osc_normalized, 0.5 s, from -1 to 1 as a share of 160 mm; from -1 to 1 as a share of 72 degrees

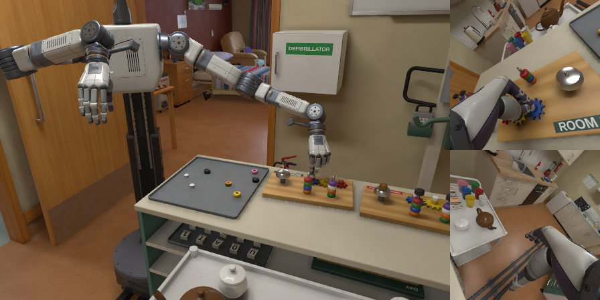R 621 17 389, 0 0 -100, 100 0 0, 96, tips 15 -12 123, 21 106 124, 4 106 125, -13 107 122, -28 104 102. L 448 705 72, 1 0 -100, -98 19 -1, 0, tips 15 -42 124, 24 -49 125, 6 -49 124, -10 -40 63, -21 -39 57. Base. Camera 1532 249 640, -92 10 -39, 12 99 -2

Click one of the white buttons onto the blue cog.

[0.001, -0.002, -0.002, 0.000, 0.000, 0.000, -1.00, 0.000, 0.000, 0.000, 0.000, 0.000, 0.000, 0.000, 0.000, 0.000, 0.000, 0.000, 0.000, 0.000, 0.000, 0.000, 0.000, 0.000, -0.013, 0.000, 0.000, 0.000, 1.00, -0.004, 0.016, 0.008, 0.002, -0.011, 0.005, 0.001, -0.007, 0.009, 0.000, -0.006, 0.002, 0.000, 0.000, 0.000, 0.000, 0.000, 0.000]
